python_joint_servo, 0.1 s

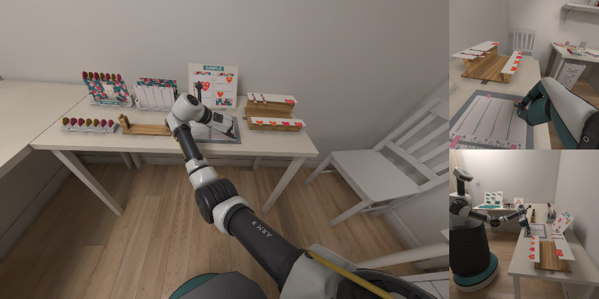R joints 64 -8 56 -62 -106 119, 654 -314 846, 37 -39 -84, -55 -82 14, 0, tips 15 35 124, 17 47 124, 6 43 68, -10 41 61, -22 40 55. Torso joints 174. Base. Head -26 34. Camera 178 -41 1262, 60 -36 -71, -43 -90 9
arm.servo_j([1.123, -0.139, 0.982, -1.083, -1.856, 2.071])
arm.gripper.move(0.000)
arm.move_thumb(0.015, 0.035, 0.124)
arm.move_index(0.017, 0.047, 0.124)
arm.move_middle(0.006, 0.043, 0.068)
arm.move_ring(-0.010, 0.041, 0.061)
arm.move_little(-0.022, 0.040, 0.055)
torso.move(0.174)
base.move(0.000, 0.000, 0.000)
head.move(-0.452, 0.599)

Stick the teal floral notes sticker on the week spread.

arm.servo_j([1.109, -0.144, 0.993, -1.010, -1.850, 2.120])
arm.move_thumb(0.017, 0.038, 0.123)
arm.move_index(0.018, 0.044, 0.124)
head.move(-0.450, 0.599)
